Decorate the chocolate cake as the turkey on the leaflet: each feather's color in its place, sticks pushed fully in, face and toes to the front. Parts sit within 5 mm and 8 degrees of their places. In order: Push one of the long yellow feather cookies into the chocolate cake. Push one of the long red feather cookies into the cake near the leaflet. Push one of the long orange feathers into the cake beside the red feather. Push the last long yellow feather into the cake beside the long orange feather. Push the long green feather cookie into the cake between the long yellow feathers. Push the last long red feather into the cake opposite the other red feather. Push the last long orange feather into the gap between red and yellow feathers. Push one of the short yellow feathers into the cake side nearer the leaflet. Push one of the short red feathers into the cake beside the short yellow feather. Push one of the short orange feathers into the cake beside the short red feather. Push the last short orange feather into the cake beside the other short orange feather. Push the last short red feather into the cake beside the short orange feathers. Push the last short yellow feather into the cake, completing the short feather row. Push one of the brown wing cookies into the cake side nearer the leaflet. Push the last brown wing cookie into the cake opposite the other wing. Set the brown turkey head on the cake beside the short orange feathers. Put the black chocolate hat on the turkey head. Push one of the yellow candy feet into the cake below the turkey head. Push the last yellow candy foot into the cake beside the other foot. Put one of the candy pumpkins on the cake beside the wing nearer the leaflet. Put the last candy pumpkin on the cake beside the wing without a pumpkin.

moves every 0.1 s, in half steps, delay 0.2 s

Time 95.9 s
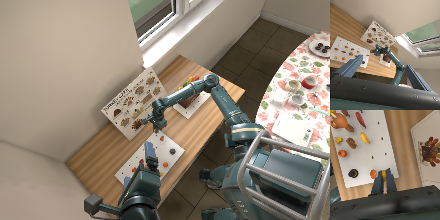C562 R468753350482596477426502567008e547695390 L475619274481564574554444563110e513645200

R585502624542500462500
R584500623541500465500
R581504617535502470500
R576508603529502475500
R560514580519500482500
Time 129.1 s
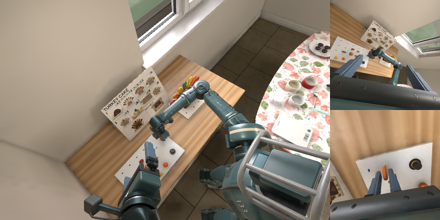C562 R475765340503600497575496434019e535701384 L475619274481564574554444563110e514645200

hold
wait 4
R499500498
hold
hold
hold
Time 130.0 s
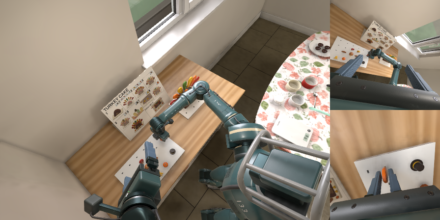C562 R475766340502600497575496434019e535702384 L475619274481564574554444563110e514645200

R500500500500500500494
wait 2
R500500500500500500496
hold
R500500500500500500497
hold
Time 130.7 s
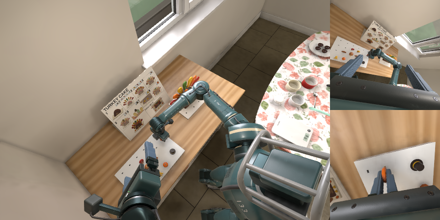C562 R475766340503600497575496434009e534702384 L475619274481564574554444563110e514645200

hold
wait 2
R500478500
R501456504
R510450515
R523458533
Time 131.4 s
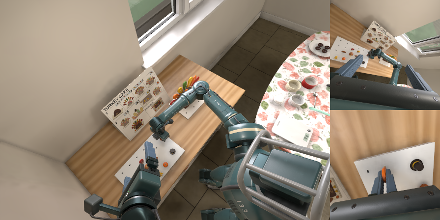C562 R475765340503600497575496434008e535701384 L475619274481564574554444563110e514645200

R544464559498500501500
R563464583498500504500
R574466597497502505500
R579468603497502505500
R578470606497502505500
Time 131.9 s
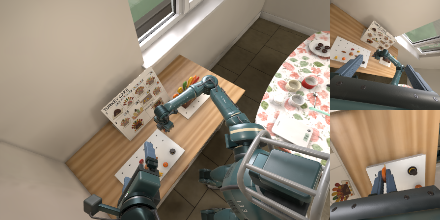C562 R483753352501600497575497434008e549698391 L475619274481564574554444563110e514645200

R578472606497502505500
R578474606495502507500
R578474609495502507500e606504493
R578474609495502507500e590508488
R576476610497502505500e574512480
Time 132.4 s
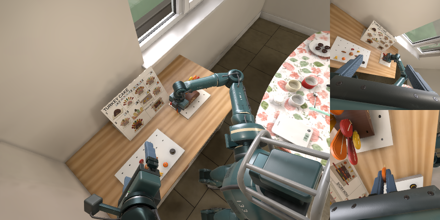C562 R504745381494600493574499432008e582696396 L475619274481564574554444563110e514645200

R572480611497500505500e556506484
R566486611497500505500e537504489
R544496598e512500496
R521504585498502501500e490498503
R500514556e479500506
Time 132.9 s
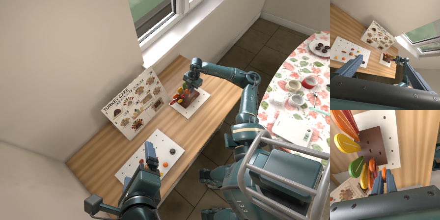C562 R524739411488599489573501431008e600698392 L475619274481564574554444563110e514645200

R489522531
R489516511
hold
R500500500
hold
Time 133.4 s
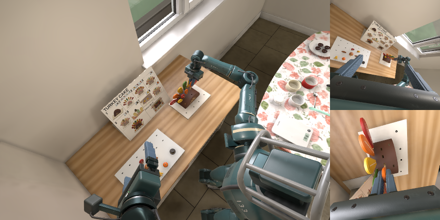C562 R526742425488599488572500431008e596698393 L475619274481564574554444563110e514645200

hold
R499504498
R499508498501500502500
R499510498
R497508500
R497508500
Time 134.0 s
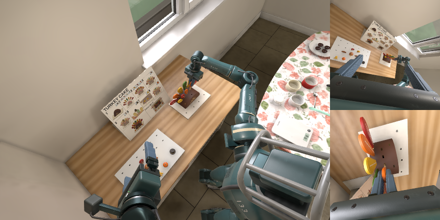C562 R525743425487599489572501431008e597698393 L475619274481564574554444563110e514645200

R499510498
R499512498
R499510498
R499510498
R499512498
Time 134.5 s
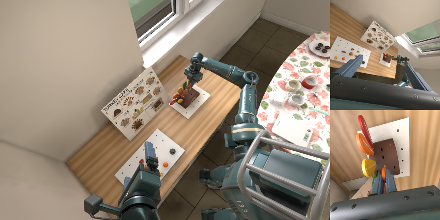C562 R525746424487599489572502431008e597698393 L475619274481564574554444563110e514645200

R499512498
R499512498
R499512498
R499512498
R497510500
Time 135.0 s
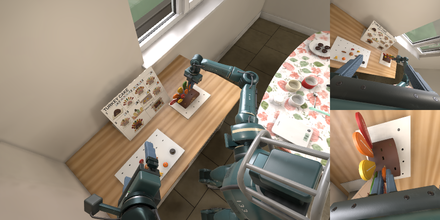C562 R525749424487599489572502431008e597698393 L475619274481564574554444563110e514645200

R497510500
R499510498
hold
R500502500
R500500500
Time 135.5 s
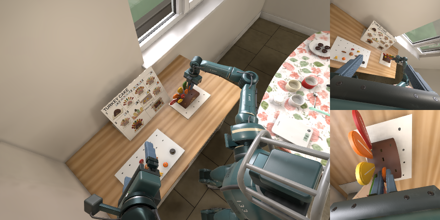C562 R524752424487599489572501431008e597698393 L475619274481564574554444563110e514645200

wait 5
R500500500500500500508
hold
hold
hold
hold
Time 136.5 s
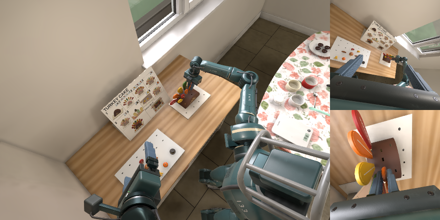C562 R524752424487599489572502431016e597698393 L475619274481564574554444563110e514645200

hold
R501486502
R507462505
R507448499
R501450489
R486460466502500499500
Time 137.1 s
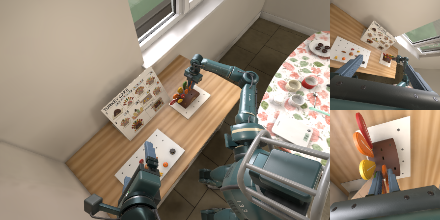C562 R525746424487599489572502431016e597698393 L475619274481564574554444563110e514645200

R465466433
R448478408502498496500
R436490395502498496500
R428500392502498496500
R422506388502498496500
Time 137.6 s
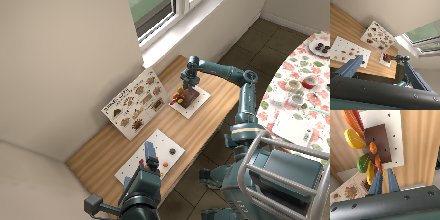C562 R517737408489599490573501431016e595697394 L475619273481564574554444563110e514645200

R422510391502498496500
R421512389502500496500
R420512392502500496500
R420512392502498496500e391496491 Le500500500
R420512392502498496500
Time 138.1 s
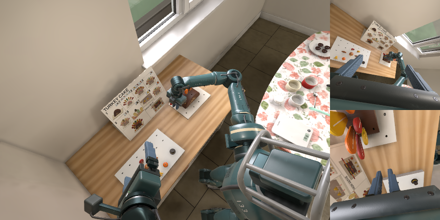C562 R496740378493599492573500432016e576696396 L475619274481564574554444563110e514645200

R419512391503498498500
R423516392503498495500
R422514394
R420516392502498496500
R420516392502498496500
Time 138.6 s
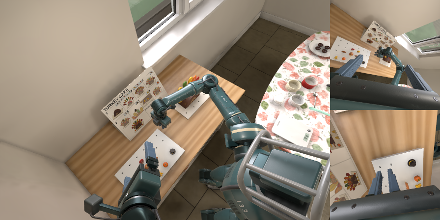C562 R475743348498600495575498434016e544696389 L475619274481564574554444563110e514645200

R419516391502498496500
R419516391e407498405
R425520398502500499500
R435522411
R451528434500498500500
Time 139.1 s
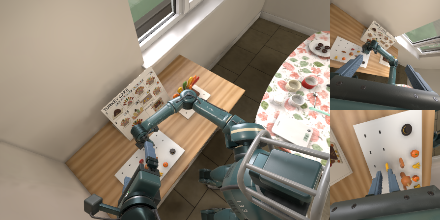C562 R454748318502600497575496434016e515696367 L475619274481564574554444563110e514645200

R469532461500498500500
R486526483
hold
hold
R498500501
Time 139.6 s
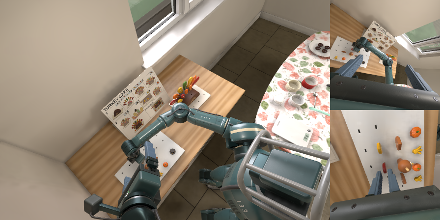C562 R445755305503600498576496435016e505699350 L475619274481564574554444563110e514645200

hold
hold
R500518500500500500503
R497536500
R497548500
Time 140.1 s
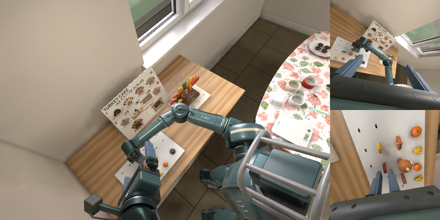C562 R445755305502600497576497435016e505699350 L475619274481564574554444563110e514645200

R499548498
R502536499
R500518500
R500508500
R500502500
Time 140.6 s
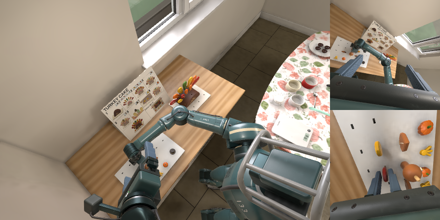C562 R444766305503600498576496435019e505704349 L475619274481564574554444563110e514645200

hold
hold
R500500500500502500494
hold
R500500500
R500500500500500500496
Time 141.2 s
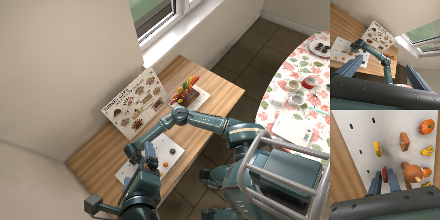C562 R444767305502600498575497434014e505704349 L475619274481564574554444563110e514645200

hold
R500500500500498500497
hold
hold
hold
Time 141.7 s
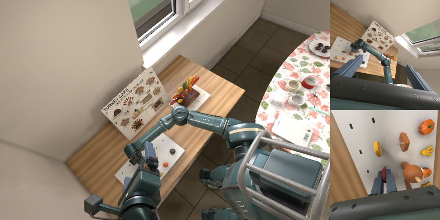C562 R445767305503600497576496435008e505704349 L475619274481564574554444563110e514645200

hold
R498476501
R501448504
R507418515500500503500
R517402528498500504500
R531402542495500504500
R543418558495502504500
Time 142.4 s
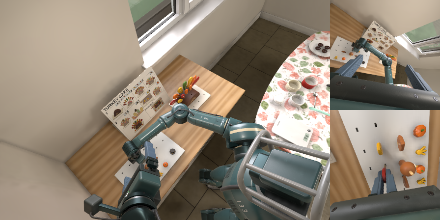C562 R445757306502600497576497435008e505700351 L475619273481564574554444563110e514645200

R559444576495502507500
R573464590493500508500
R579480598493500508500
R579490598492502506500
R582498598491502507500
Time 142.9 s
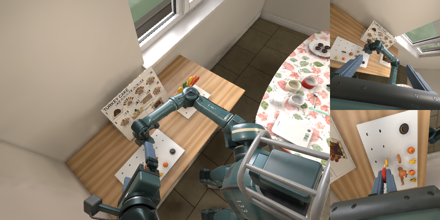C562 R458737323496600492575498434008e520693372 L475619273481564574554444563110e514645200

R585502601491502507500
R583504600491502507500
R583504600492502509500
R581504597492500509500
R583504600492500509500
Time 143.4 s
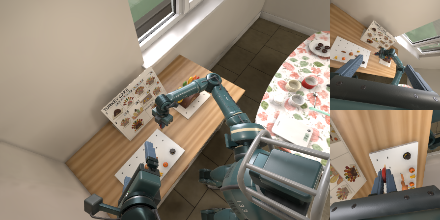C562 R480736351488598485574499433008e553696393 L475619274481564574554444563110e514645200

R582504598489502509500
R583504600489502509500e619504490
R581504599492502509500e602508484
R579504598492502509500e591508480
R579504598492502509500e575504479
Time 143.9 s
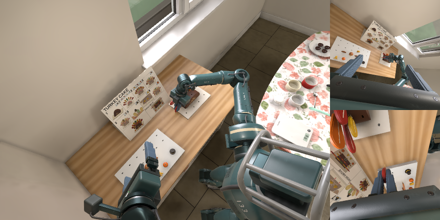C562 R502737378478595476573500432008e588696395 L475619273481564574554444563110e514646200

R581506599492500509500e560508476
R579506601492500509500e542510482
R576510600492500506500e524510489
R572514604494500505500
R559520601495500507500
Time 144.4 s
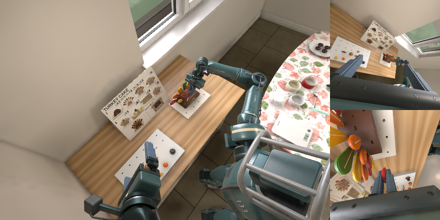C562 R521738402470591470572501431008e607698390 L475619274481564574554444563110e514645200

R536526591497502505500
R511528573
R493528546500500500500
R482524522
R486514508
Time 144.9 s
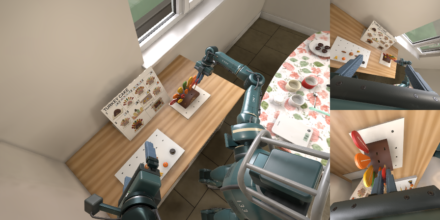C562 R537744431465587465572501430008e603699391 L475619274481564574554444563110e514645200

hold
hold
R499500498
hold
hold
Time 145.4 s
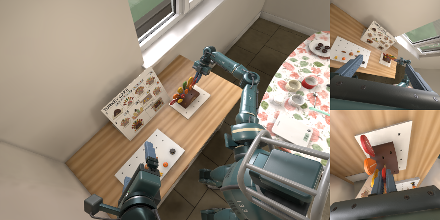C562 R534747433465587465572501430008e599699393 L475619274481564574554444563110e514645200

R497504500
R493506498
R495506497
R498506497
R498508497
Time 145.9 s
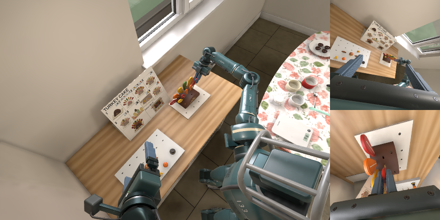C562 R534748433465587466572501430008e599699393 L475619274481564574554444563110e514645200

R495510497
R495510497
R496510495
R496510495
R496510495
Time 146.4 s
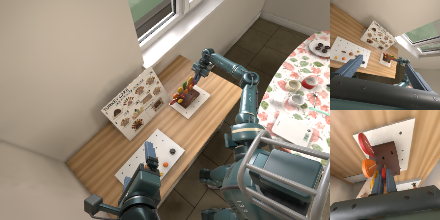C562 R533750432465587466572501430008e599699393 L475619274481564574554444563110e514645200

R495510497
R498510497
R496510495
R496510495
R495508497
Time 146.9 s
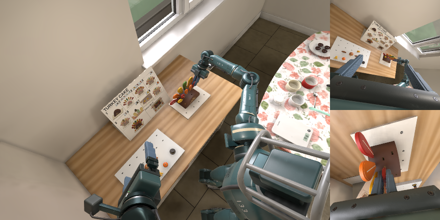C562 R532753431465587466572501430008e599699393 L475619274481564574554444563110e514645200

R495508497
R498508497
R499506498
hold
hold
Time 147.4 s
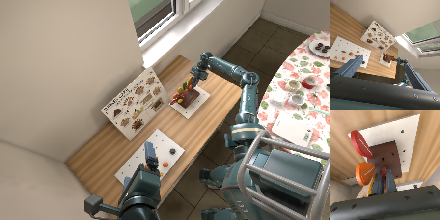C562 R530755430465587466572501430008e599699393 L475619274481564574554444563110e514645200

R500500500
hold
hold
hold
hold
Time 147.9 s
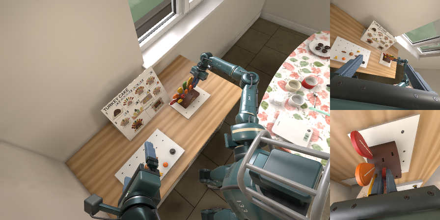C562 R531755430465587465572501430008e599699393 L475619274481564574554444563110e514645200

hold
R498500501498500501508
hold
hold
hold
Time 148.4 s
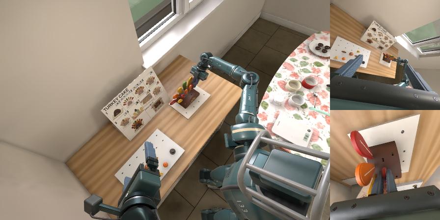C562 R531755430465587465572501430013e599699393 L475619274481564574554444563110e514645200

hold
hold
R505488503
R515466513502500499500
R520454512
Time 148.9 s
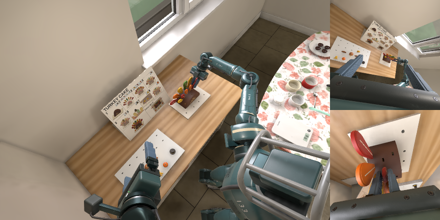C562 R530755430465587465572501430016e599699393 L475619274481564574554444563110e514645200

R514450502
R498450478503500498500
R480446449506500495500
R461454424508498491500
R444470406511498489500e506498501
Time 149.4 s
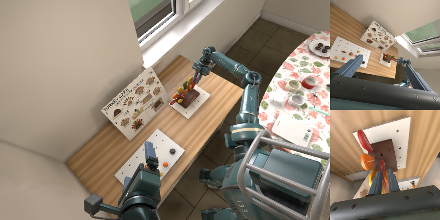C562 R533745431465587466571501430016e601698392 L475619274481564574554444563110e514645200

R433488398513498485500e488500504
R427500394513500485500
R427508397516500485500
R425512398518498484500
R424514400516498482500
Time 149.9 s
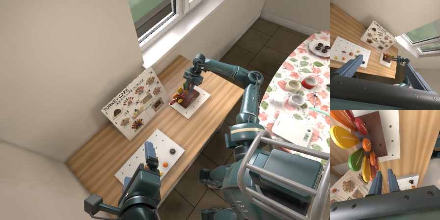C562 R518737405476594476573501431016e601696392 L475619274481564574554444563110e514645200

R424516400516498482500
R427516400518498484500
R425514398519498482500
R425514401518500481500e355510484
R424516400518500481500e350506468
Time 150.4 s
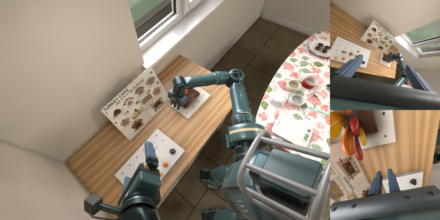C562 R498741377492599492574500433016e575696396 L475619274481564574554444563110e514645200

R425516401516498482500e355504451 Le502502503
R423514398518498484500
R421514397516498485500
R423516395515498483500e373476404 Le500498500
R424516397513498485500e389462391
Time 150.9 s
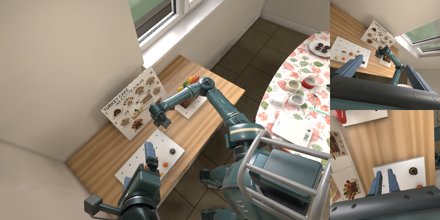C562 R478745350510599508575498434016e536698385 L475619274481564574554444563110e514646200

R424514397513498487500e401462377
R433518405510498490500e419488378
R441518419508498494500e441504389
R461524444e461512421
R481528472
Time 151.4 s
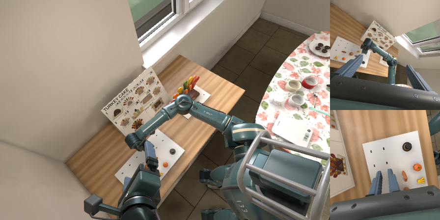C562 R458749323523595521575497434016e507692354 L475619273481564574554444563110e514645200

R493524491
R499514498500500500500
hold
hold
hold
